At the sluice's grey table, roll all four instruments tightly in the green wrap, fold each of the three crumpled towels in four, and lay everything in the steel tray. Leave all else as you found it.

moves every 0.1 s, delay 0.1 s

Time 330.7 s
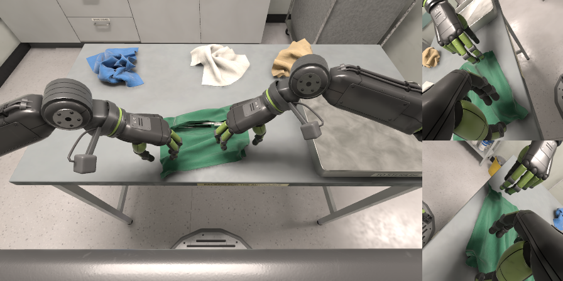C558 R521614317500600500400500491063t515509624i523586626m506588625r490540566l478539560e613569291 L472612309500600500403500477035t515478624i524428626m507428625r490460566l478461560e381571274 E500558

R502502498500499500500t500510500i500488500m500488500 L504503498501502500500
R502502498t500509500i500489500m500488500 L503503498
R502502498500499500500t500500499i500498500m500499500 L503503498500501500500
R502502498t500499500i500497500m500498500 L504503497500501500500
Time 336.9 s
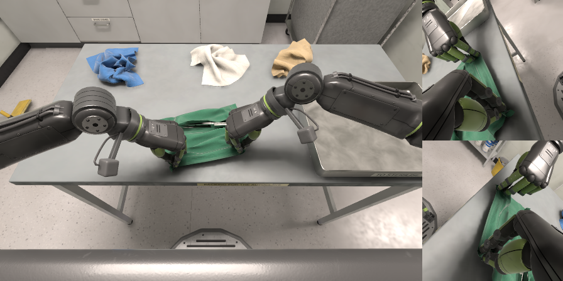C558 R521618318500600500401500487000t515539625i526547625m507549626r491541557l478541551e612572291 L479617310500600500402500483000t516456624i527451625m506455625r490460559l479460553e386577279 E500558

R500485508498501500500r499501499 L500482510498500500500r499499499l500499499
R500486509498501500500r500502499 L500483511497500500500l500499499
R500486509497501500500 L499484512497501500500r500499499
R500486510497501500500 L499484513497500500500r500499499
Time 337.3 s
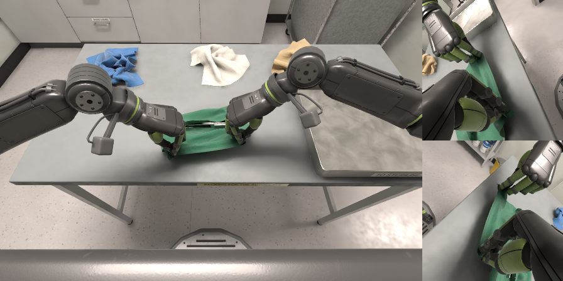C558 R521612322500600497401500489000t515539625i526547625m507549626r490542556l478542551e611570293 L479610314500600497402499483000t516456624i527451625m506455625r490458557l478459552e388574283 E500558

R500486510497501500500 L500484513497500500500
R500487510497502500500 L500485514497500500500r500499499
R500489511497502500500 L500486514497500500500
R500490512497501500500e494493507 L499488515497500500500
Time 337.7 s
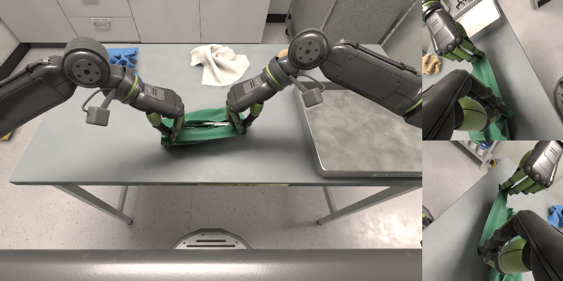C558 R521606326500600492400499491000t515539625i526547625m507549626r490543556l478542551e608568296 L478603320500600492401499483000t516456624i527451625m506455625r490458556l478458551e390572288 E500558

R500491513497501500500 L499489517497500500500
R501492513497501500500 L500490517497500500500
R501493513497501500500 L500491517497500500500
R500493513497501500500 L499491517497500500500
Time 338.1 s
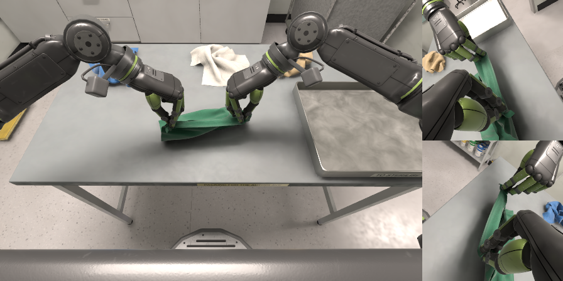C558 R521603332500599487400499493000t515539625i526547625m507549626r490543556l478542551e605565299 L478599328500599488401498483000t516456624i527451625m506455625r490457556l478458551e394570292 E500558

R500493511498501500500 L500492516498500500500
R500494510498501500500 L500492514498500500500
R500495507499501500500 L500494509
R500497504499501500500 L500496506
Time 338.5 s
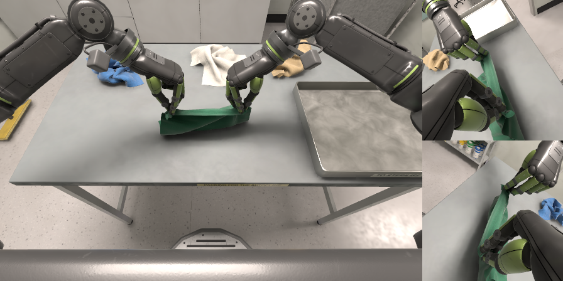C558 R521601337500599483400499494000t515539625i526547625m507549626r490543556l478542551e602564302 L478595335500599483401497484000t516456624i527451625m506455625r490457556l478458551e398569296 E500558

L500498502
hold
hold
L500499499
hold
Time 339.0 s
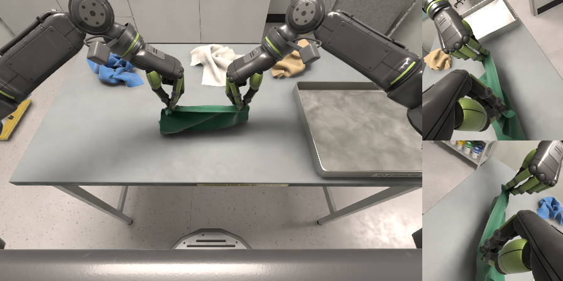C558 R521600339500598482400499495000t515539625i526547625m507549626r490543556l478542551e601564302 L478595336500599483401497483000t516456624i527451625m506455625r490457556l478458551e399568297 E500558

R501499500 L500498501499500500500
R501499502 L500498503
R500499505498500500500 L500497506499499500500
R500499508497501500500 L500496510499499501500e505493506
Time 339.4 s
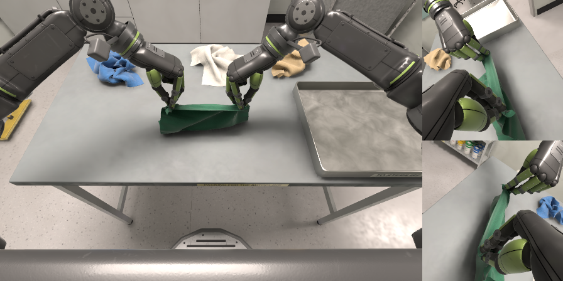C558 R521600340500598482400499495000t515539625i526547625m507549626r490543556l478542551e601564303 L478594338500598482401497483000t516456624i527451625m506455625r490457556l478458551e400568298 E500558

R500499511497501500500 L501495514498499501500
R500500513498501499500 L501496516498499500500
R500501513498501499500 L500499517498499500500
R500502513497502500500 L500500518499498500500
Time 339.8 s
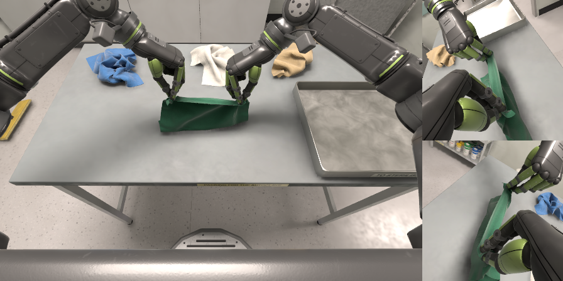C558 R521600345500597478400499497000t515539625i526547625m507549626r490543556l478542551e597564305 L478593344500598479402496482000t516456624i527452625m506455625r490457556l478458551e403566301 E500558

R500503512497502500500 L500503517499498501500
R501504512498502499500 L501505517499498501500
R501505512498501499500 L501506516499499500500
R500506512498501500500 L500507516499499500500
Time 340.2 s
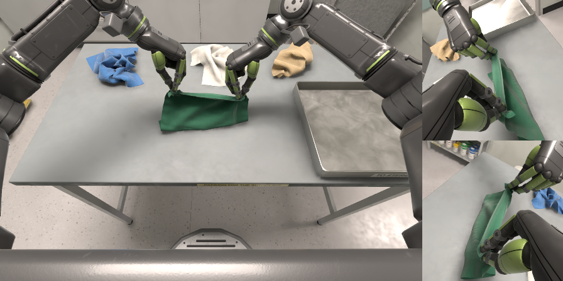C558 R521602350500596473400500500000t515539625i526547625m507549626r490543556l478542551e592564307 L478595352500597477402495479000t516456624i527452625m506455625r490457556l478458551e408565304 E500558

R500507511498502500500 L500509515499498501500
R500508510 L500511514499498501500
R501509509499501499500 L500512512499499500500
R500510508498501499500 L500513511499499500500
